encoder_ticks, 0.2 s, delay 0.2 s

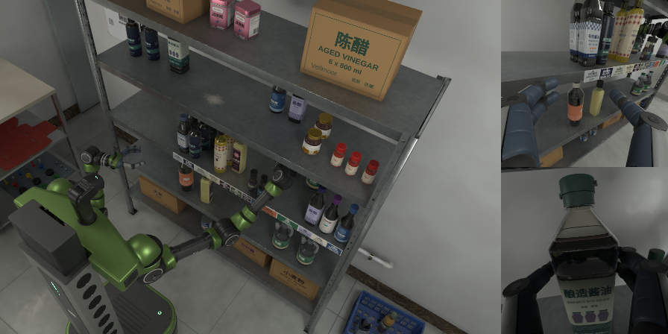R joints 22 73 58 66 -65 47, 922 -416 1128, 99 -10 -1, -10 -99 0, 63, tips 0 -40 144, 12 41 147, -12 41 146. L joints 35 24 137 105 -99 74, 508 235 976, 84 -53 -8, -53 -85 -1, 74, tips 0 46 146, 12 -45 147, -12 -45 147. Torso joints 272. Base. Camera -370 -883 2442, 59 32 -74, 56 -83 8
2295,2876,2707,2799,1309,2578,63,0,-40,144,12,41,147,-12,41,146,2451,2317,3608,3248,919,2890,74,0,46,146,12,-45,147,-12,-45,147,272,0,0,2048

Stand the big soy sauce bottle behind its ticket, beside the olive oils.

2296,2895,2703,2796,1306,2585,48,0,-3,133,12,7,139,-12,7,138,2453,2316,3610,3250,919,2890,75,0,46,146,12,-45,147,-12,-45,147,273,0,0,2048
